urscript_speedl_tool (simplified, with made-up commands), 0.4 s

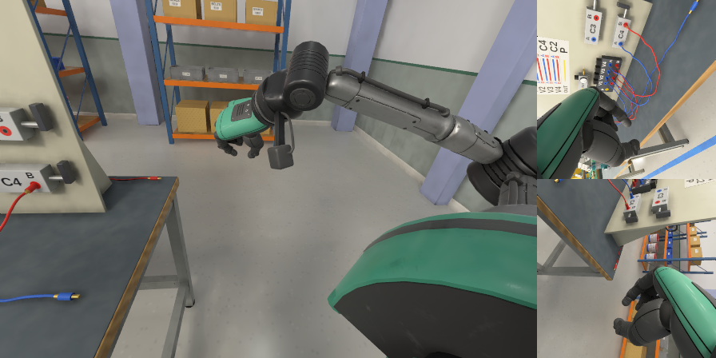R -40 198 423, 8 79 61, -99 0 13, 11, tips 15 29 124, 15 65 125, 7 44 74, -10 40 66, -21 39 59. L -519 194 -62, -60 79 -9, 15 0 -99, 11, tips 15 -29 124, 15 -65 126, 6 -44 74, -10 -40 66, -22 -39 60. Base. Head -46 28. Camera 500, 4 52 85, 100 -7 0

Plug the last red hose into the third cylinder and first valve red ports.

right: speedl(in_tool([0.000, 0.000, 0.000, 0.00, 0.00, 0.00]), a=5)
right: rq_move(226)
right: set_thumb([0.000, 0.000, 0.000])
right: set_index([0.000, 0.000, 0.000])
right: set_middle([0.000, 0.000, 0.000])
right: set_ring([0.000, 0.000, 0.000])
right: set_little([0.000, 0.000, 0.000])
left: speedl(in_tool([0.000, 0.000, 0.000, 0.00, 0.00, 0.00]), a=5)
left: rq_move(226)
left: set_thumb([0.000, 0.000, 0.000])
left: set_index([0.000, 0.000, 0.000])
left: set_middle([0.000, 0.000, 0.000])
left: set_ring([0.000, 0.000, 0.000])
left: set_little([0.000, 0.000, 0.000])
set_base([0.004, -0.122, 0.158])
set_head([0.00, 0.00])
